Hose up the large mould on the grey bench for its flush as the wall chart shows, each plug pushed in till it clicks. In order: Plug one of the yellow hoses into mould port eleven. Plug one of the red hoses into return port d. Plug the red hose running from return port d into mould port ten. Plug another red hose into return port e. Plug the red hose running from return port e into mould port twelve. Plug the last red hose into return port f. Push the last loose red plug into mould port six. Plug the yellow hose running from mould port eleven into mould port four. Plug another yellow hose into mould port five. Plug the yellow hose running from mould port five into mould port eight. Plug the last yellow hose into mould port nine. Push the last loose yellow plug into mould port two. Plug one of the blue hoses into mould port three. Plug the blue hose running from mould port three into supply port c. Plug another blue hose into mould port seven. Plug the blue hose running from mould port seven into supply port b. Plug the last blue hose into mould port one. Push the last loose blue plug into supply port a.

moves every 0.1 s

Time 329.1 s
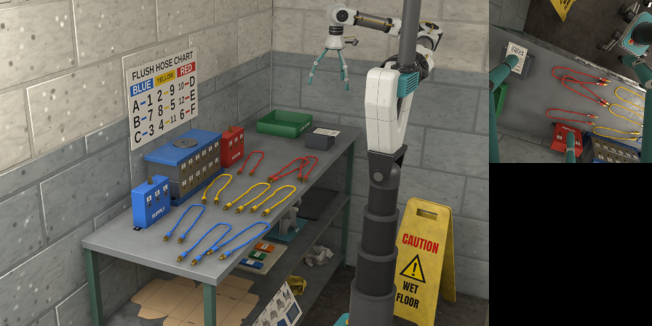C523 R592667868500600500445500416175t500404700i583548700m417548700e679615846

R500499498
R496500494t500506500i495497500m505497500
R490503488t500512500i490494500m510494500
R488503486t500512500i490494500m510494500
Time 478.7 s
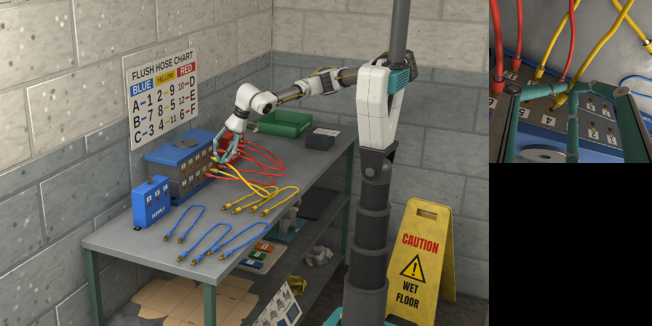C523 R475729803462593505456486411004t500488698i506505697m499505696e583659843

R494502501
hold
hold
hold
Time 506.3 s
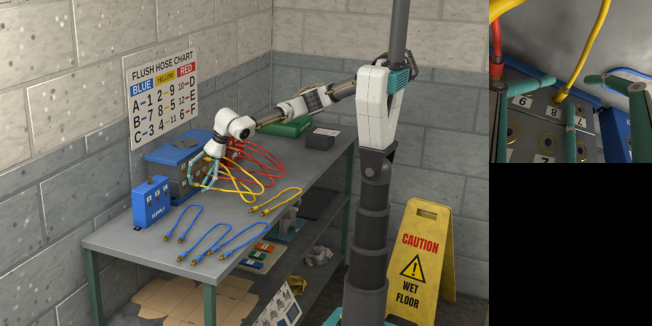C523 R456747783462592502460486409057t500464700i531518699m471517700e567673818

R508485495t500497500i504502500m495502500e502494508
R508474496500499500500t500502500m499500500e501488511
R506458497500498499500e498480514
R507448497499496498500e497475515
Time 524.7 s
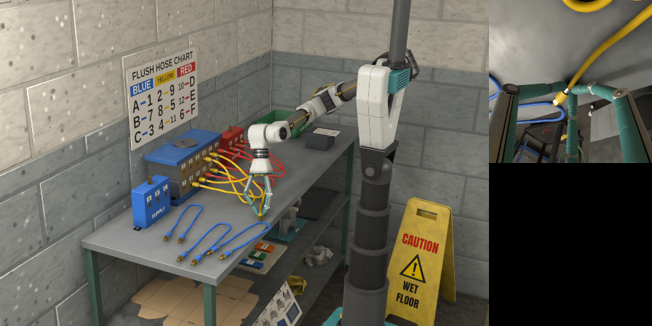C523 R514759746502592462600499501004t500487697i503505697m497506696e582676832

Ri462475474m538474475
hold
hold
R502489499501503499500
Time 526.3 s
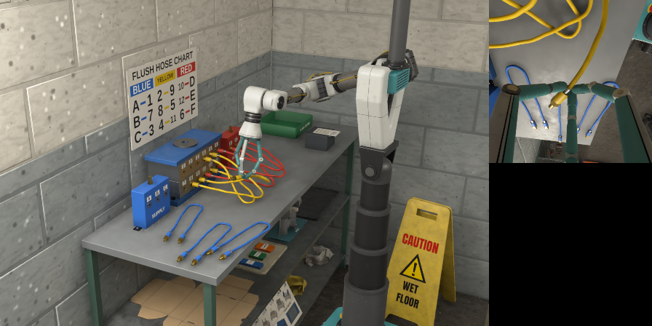C523 R496726758484597481559494420004t500487698i504505697m497505696e575664834

R461493523501541501500
R461493523500541503500
R461493524500541504500
R461493524499540505500
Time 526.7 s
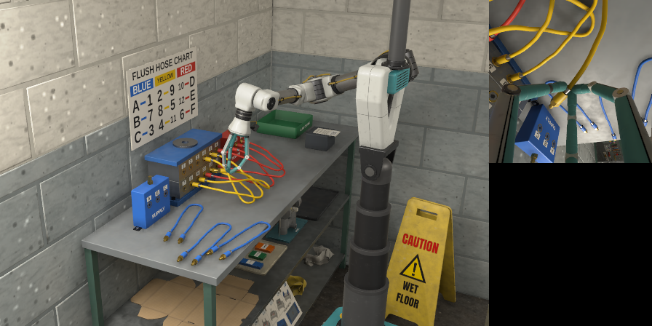C523 R483724767475596490518495402004t500487698i504505697m497505696e573665831

R461494524498540505500
R462497523497540506500
R464500522496539507500t500529488i469479481m529480482
R470510518496534507500t500533485i465476477m533478478
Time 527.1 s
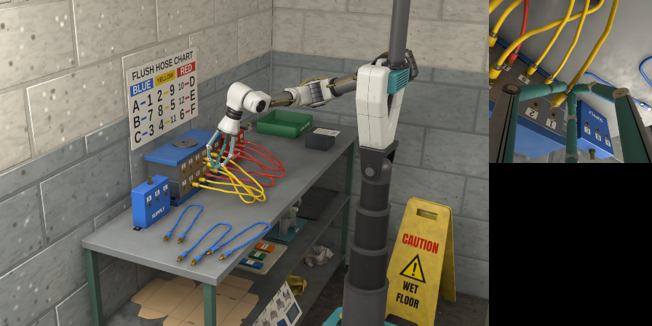C523 R470723775467594500475491404004t500488698i504505697m497505696e570667826

R476518513497528507500t500536483i461474473m537475475
R481520510498519505500
R484516507
R489509505t500533485i464476476m534477478
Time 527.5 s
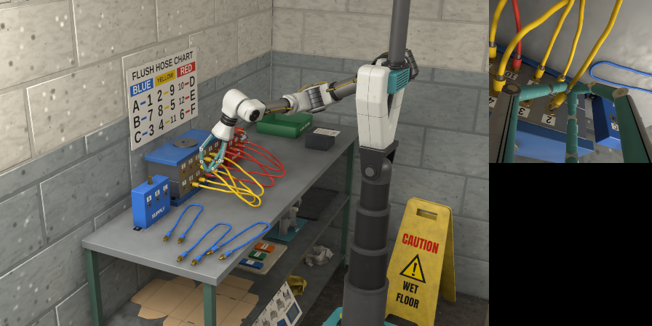C523 R463729779463593505456487411003t500488697i504505697m497505696e569672822

Rt500525490i473481484m525482486
R498501500m525483486
hold
hold
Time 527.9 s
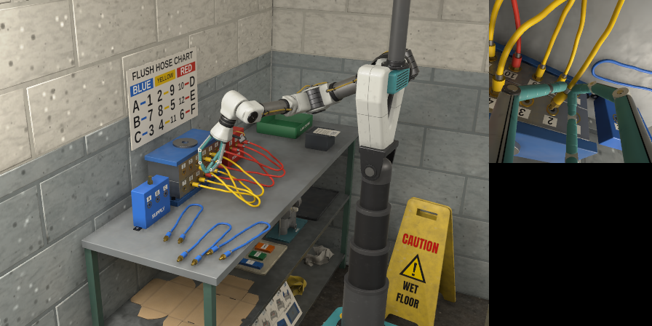C523 R462730780462593505456487411004t500487698i504505697m497505696e569672821

hold
R498500498
R494502498
R492503497
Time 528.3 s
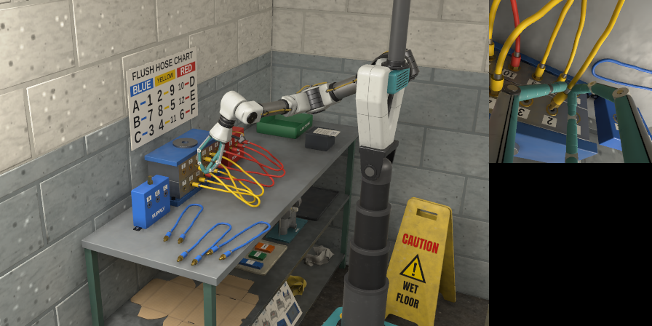C523 R461731780462593505456487411004t500487698i504505697m497505696e568672821

R491503497
R492502498
R493502500
R494502500
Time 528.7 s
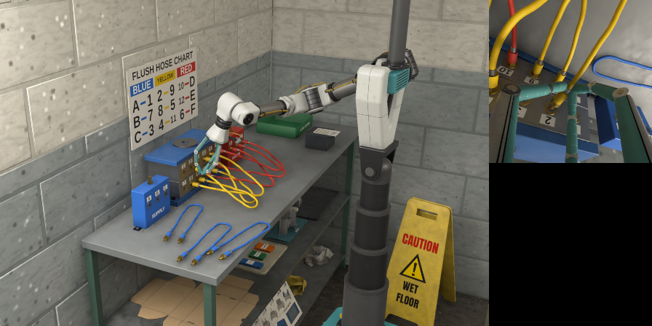C523 R459732780462593505456487411004t500487698i504505697m497505696e567672819

R495502500
R495501500
R495500500
R496498502499498498500
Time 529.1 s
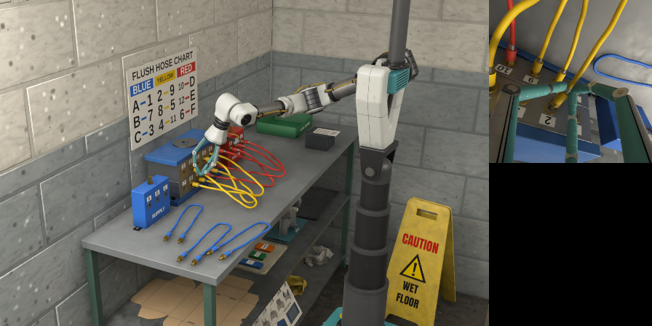C523 R457733780463593505456487411004t500487698i504505697m497505696e566672818

R497496504498496496500
R497494506498494495500t500529488i468479481m529480483
R496492507497493494500t500533485i464476477m533478479
R496491508497493494500t500536483i460474473m537475475
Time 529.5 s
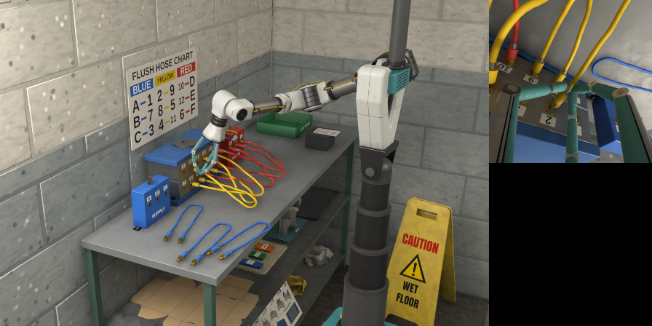C523 R457732781468595500461487409004t500488698i504506697m498505696e564669818

R495491508497493495500
R496493507498495497500
R496495505499497498500
hold
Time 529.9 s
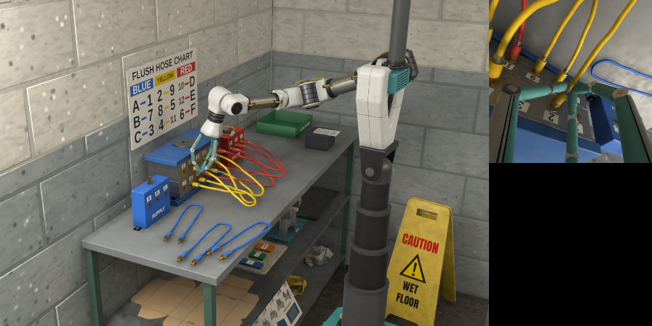C523 R457731782472596495465486407003t500488698i504505697m498505696e563667818

hold
R498497501
hold
hold
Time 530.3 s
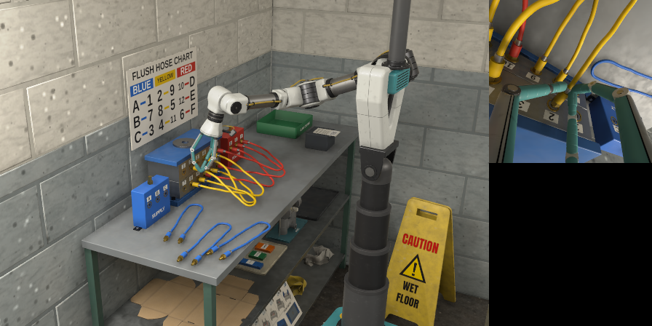C523 R457730782473596495466486407003t500488698i504505697m498505696e563666818

R498497502
R497496503
R495496504
R493496505
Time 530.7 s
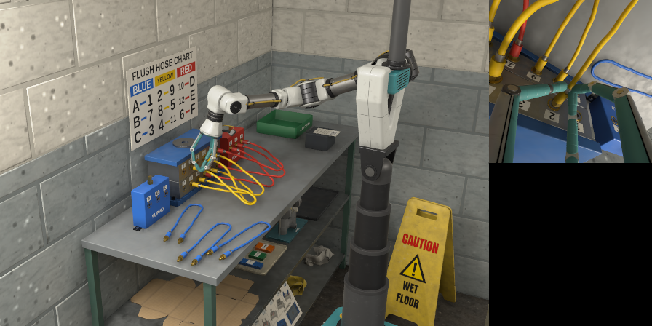C523 R457730783473596495466486407004t500488697i504506697m498505696e562666818

R491496505
R489495506
R488495507
R487495507
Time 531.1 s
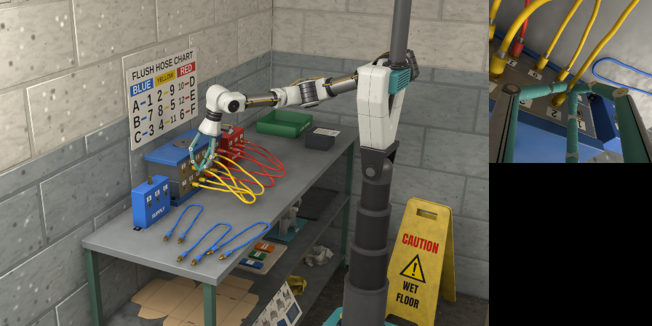C523 R455730784474596495465486407004t500488697i505505698m499505696e561665817

R489496506
R490495505501500502500
hold
hold
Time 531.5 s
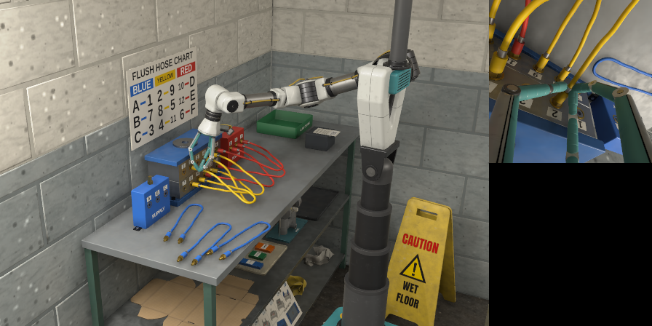C523 R455730784474596495465486407004t500488697i505505698m500505696e561665816

hold
R495497502i460475473m534476477e501497505
R500498499t500523490i473482483m520483486
R502499498t500497499i502499497m493499500
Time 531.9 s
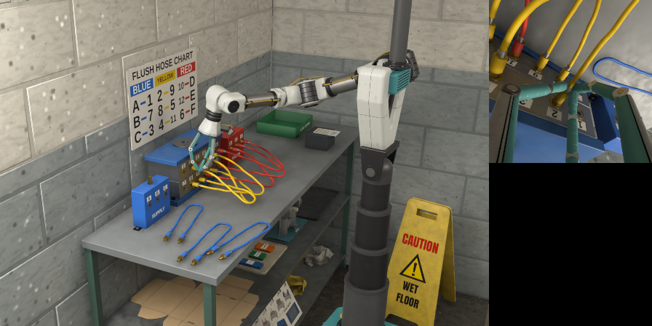C523 R455730784473596495465486407004t500488697i505505698m499505696e561665817

R504499497t500479502i523511502m473511504
R505497496t500476502i527513502m471513504
R506494496t500478502i526514503m470513505
R510485494500498500500t500494501i509505501m488506501
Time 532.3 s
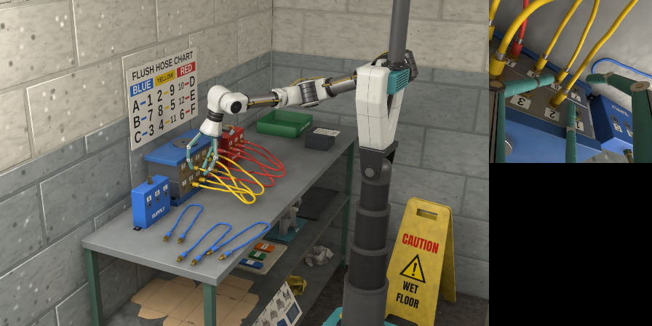C523 R457729783472596496466486407059t500462699i533519699m473517699e562665819

R515476493500495501500i501500500m491503500
R528472487501487503500t500503500i497499500m496501500
R540473482501479504500i498499500m501499500
R543477480501476505500m503499500
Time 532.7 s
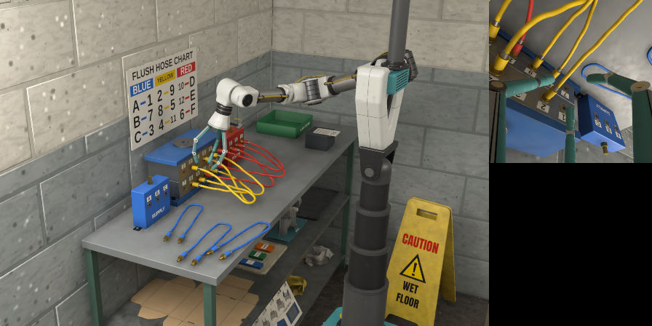C523 R465721779470595492480486403060t500465699i531518699m467518700e567665825

R538483483501478504500
R525489488
R513495492500492501500
hold
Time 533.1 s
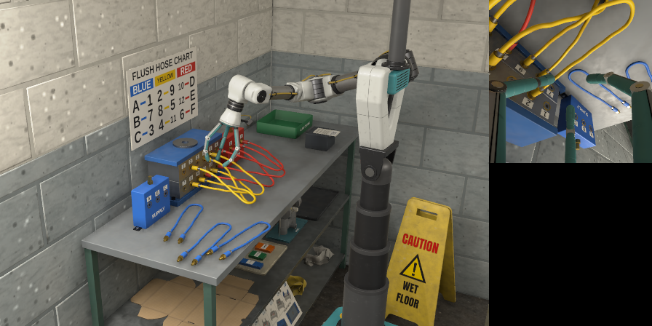C523 R473718775468594488496486401058t500465699i531518700m469518699e573665831

hold
hold
R501499499
hold
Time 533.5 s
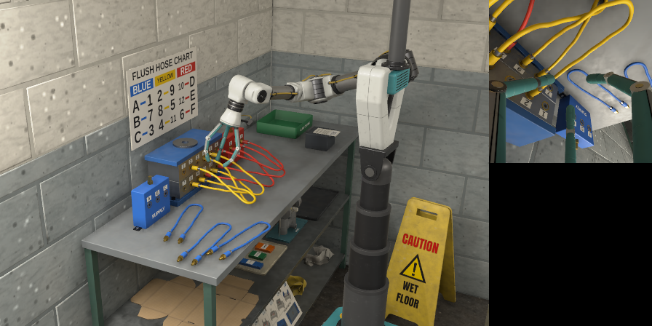C523 R473718774468594487497486401058t500465699i531518700m469518699e573665831

B499506500
B498516500
R499499496 B497528500
B496539500
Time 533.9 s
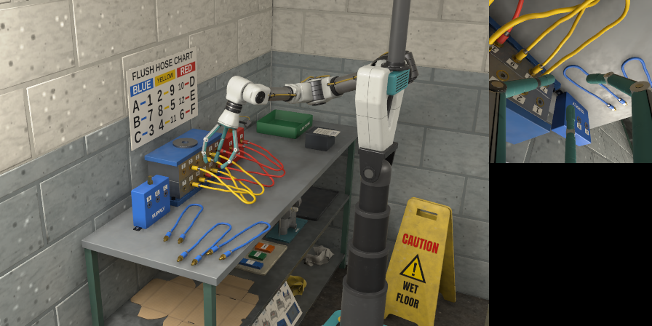C523 R470718768468594487497485401058t500465699i531518700m469518699e569665825

B495548500
B494555500
B493560499
B493563499
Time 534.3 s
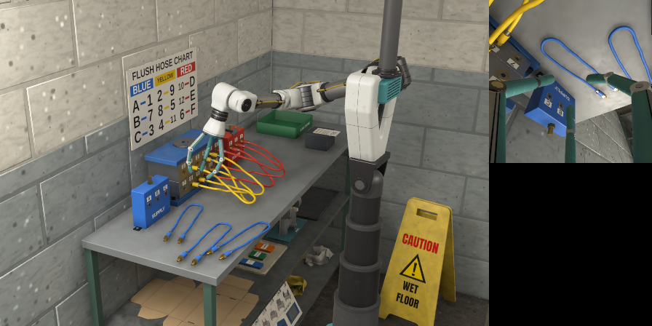C523 R458718744468594488497486401058t500465699i531518700m469518699e558665803

B493563500
B493562500
B493559500
B494554500
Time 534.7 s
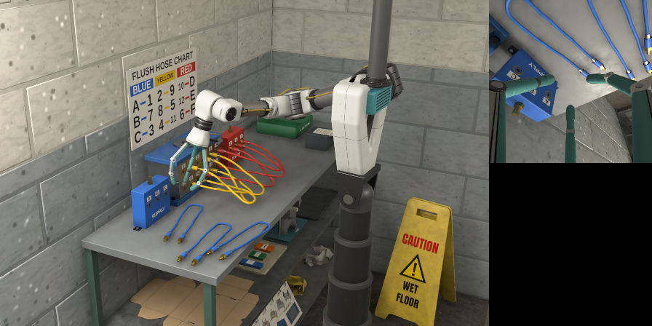C523 R445718720468594488497486401058t500465699i531518700m469518699e546665779

B494548500
B495539500
B497529500
B499517500
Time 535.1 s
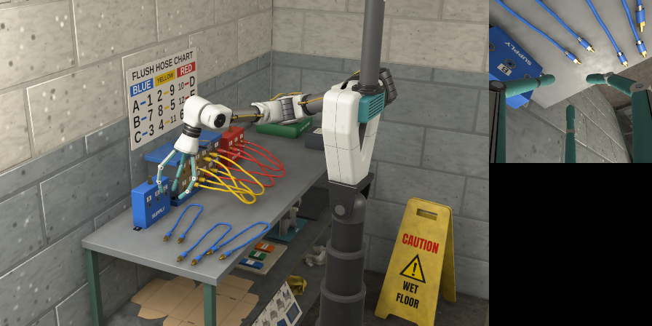C523 R438718706469594488497486401058t500465699i531518700m469518699e539665764

hold
hold
hold
hold
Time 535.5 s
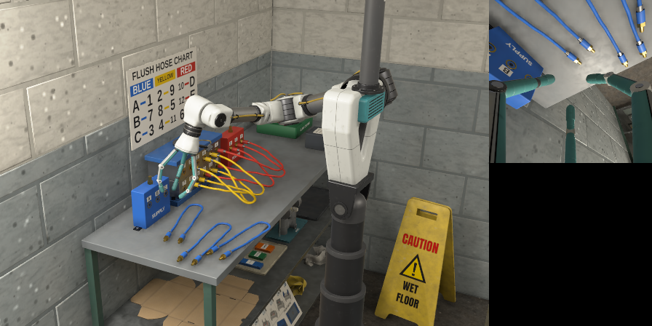C523 R439718707468594487497485401058t500465699i531518700m469518699e539665764

hold
hold
hold
hold
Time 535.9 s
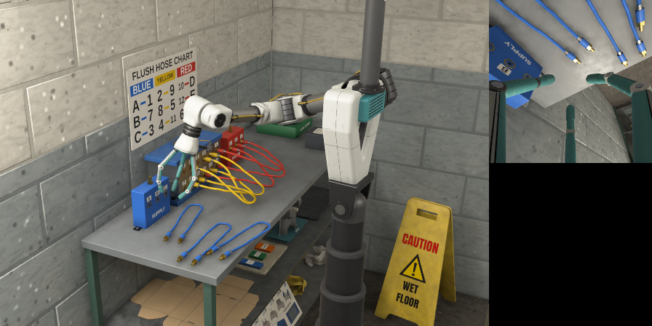C523 R438718706468594487497486401058t500465699i531518700m469518699e538665762

hold
hold
R500502499501495500500
R500506499502489501500
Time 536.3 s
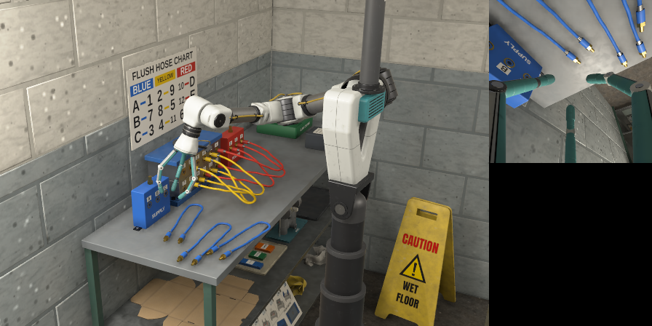C523 R438718706469594487500486401058t500465699i531518700m469518699e538665762

R500511501504480502500
R500515502505473502500
R500517502505468503500
R500520502506464504500
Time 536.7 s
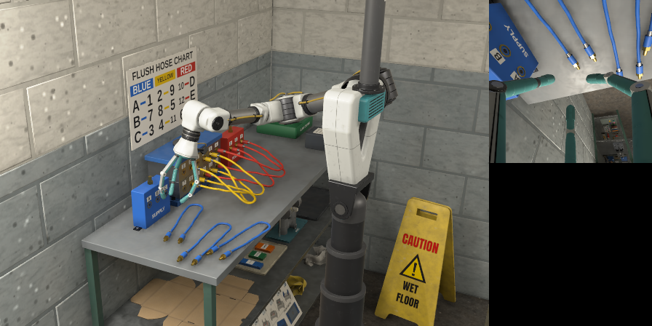C523 R438723706471594483529491405058t500465699i531518700m469518699e539664764

R499521502506463505500
R499521502506462506500
R499521503505462506500
R500521503505461507500
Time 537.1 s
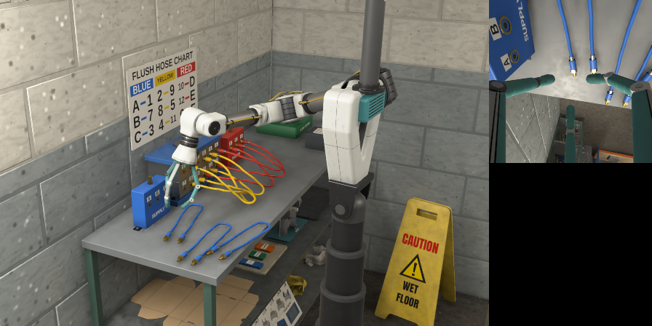C523 R438730707474594477566500425058t500465699i531518700m469518699e539664765

R500522503505461507500
R500522502504462508500
R499522502504464508500
R500522501503466508500
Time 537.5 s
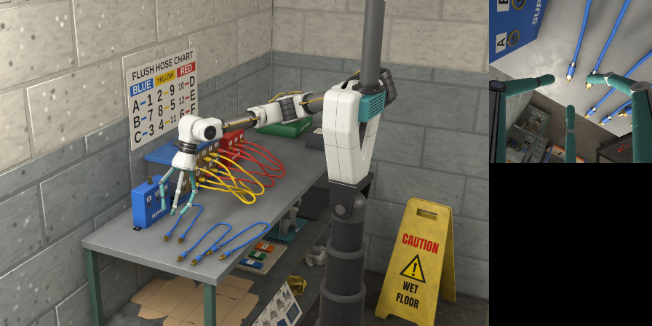C523 R438737708477593472588508454058t500465699i531518700m469518699e539664764

R500520501503472507500
R500518501502480506500
R500512500501488504500
R500506499
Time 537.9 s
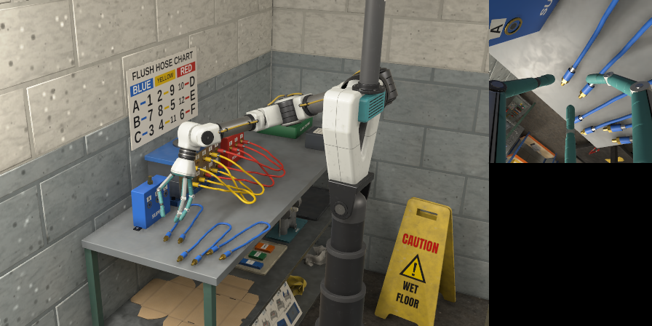C523 R438743708478592468597515479058t500465699i531518700m469518699e539666764

hold
hold
hold
hold
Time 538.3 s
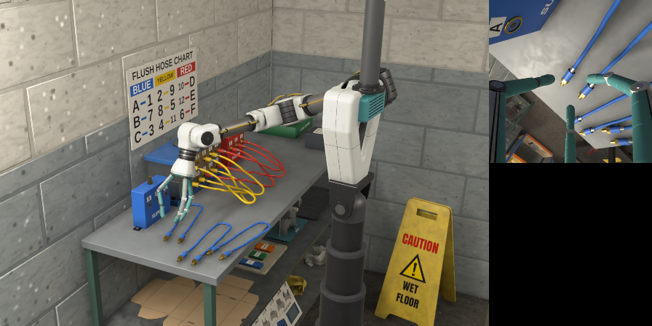C523 R438744708478592468597516480058t500465699i531518700m469518699e539666763

hold
hold
R500499498
hold
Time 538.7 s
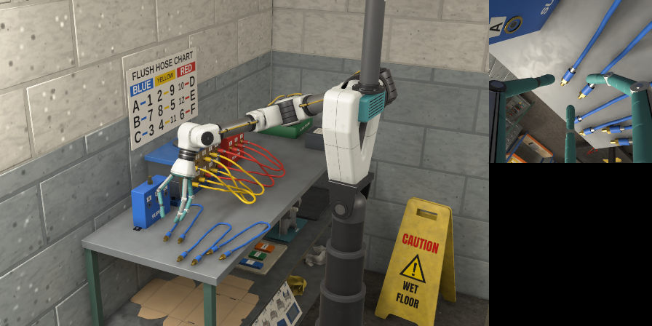C523 R438744708478592468597516480058t500465699i531518700m469518699e539666763

R500499498
hold
hold
R500504498t500505500i496497500m504498500
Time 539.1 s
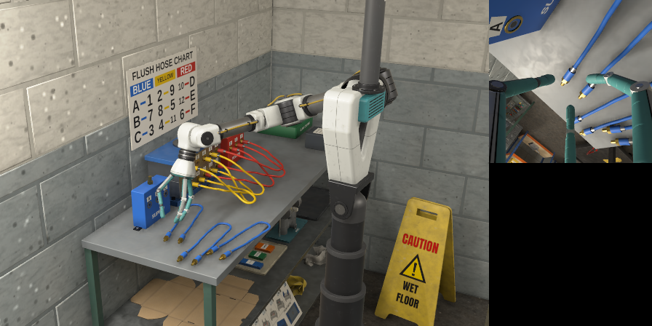C523 R438744708478592468597516480058t500465699i531518700m469518699e539666763

R499510498501501500500
R497518498501502500500t500505500i496497500m504498500
R496523498t500505500i495498500m504497500
R496526498500502500500t500505500i495498500m504497500
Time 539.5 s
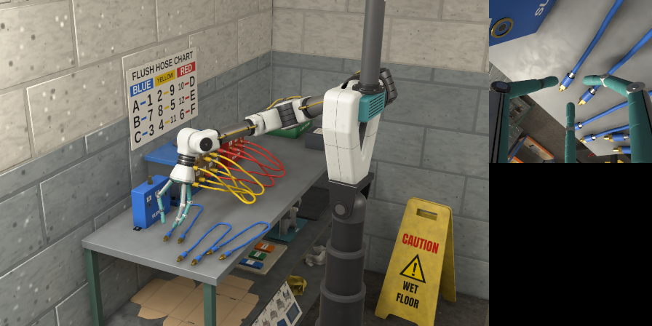C523 R437750708478592468596516479044t500472699i525514700m474515699e539668761

R496525499t500505500i495498500m504497500
R496521500t500505500i496497500m504498500
R497516500501501500500t500505500i496497500m504498500
R498510499t500505500i496497500m504498500
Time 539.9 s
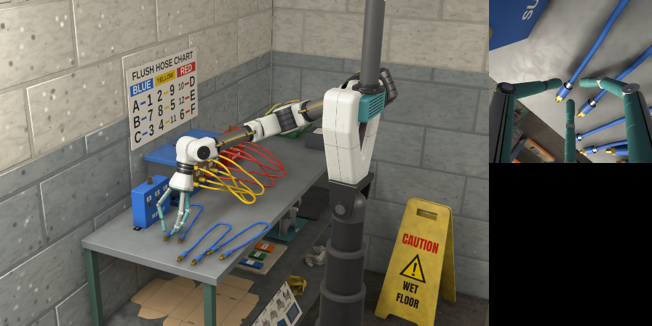C523 R435757708478592469596516477032t500479699i519511699m479512699e538671758

R498507499t500505500i496498500m504498500
R499506499500500500500t500505500i496498500m504498500
R499506499t500505500i497498501m504498500
R499505499t500505500i498499501m504498500
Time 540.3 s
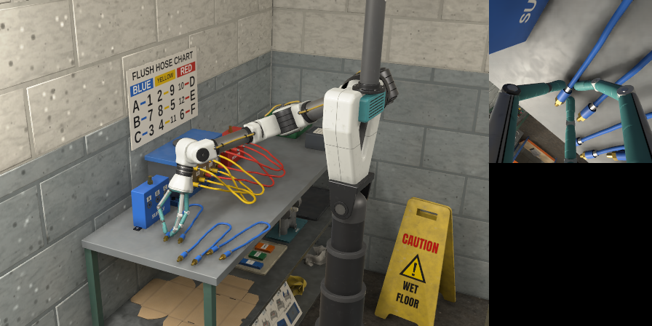C523 R435758709478592469596516477018t500485699i510506698m484509699e537672757

R499504498t500505500i499499502m504498500
Rt500500499i500499502m500499500
R500503497t500499500i500499502m499500500
Ri499498502
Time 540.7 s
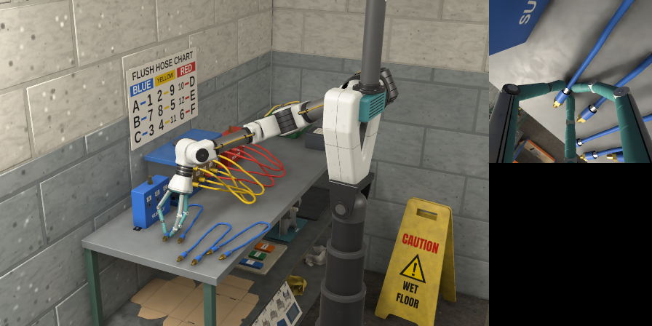C523 R435758709478592469596516477015t500485699i507505698m485509700e537672757

Ri499498502
Ri499498502
Ri499498502
Ri498498501
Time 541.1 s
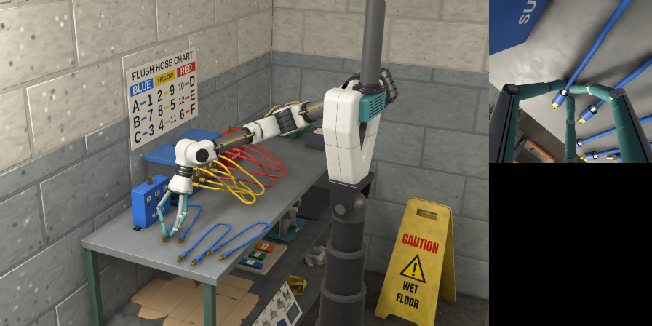C523 R434759709478592469596516477013t500483700i502503699m484509700e537672757

Ri498498501
Ri498497501
Rt500503499i501499500m501499499
Rt500517494i484490492m519489493
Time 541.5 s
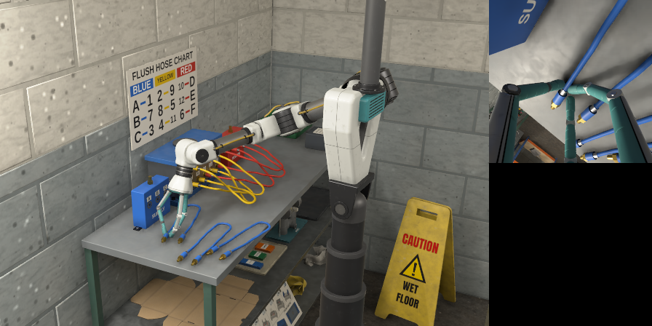C523 R434759709478592469596516477011t500483700i500502699m485509699e537672757

Rt500532486i468480479m536479482
R501499498t500541480i457473468m544475473
R503489498m539478475e501493506
R506477499500501500500t500533486i465478477m531483483
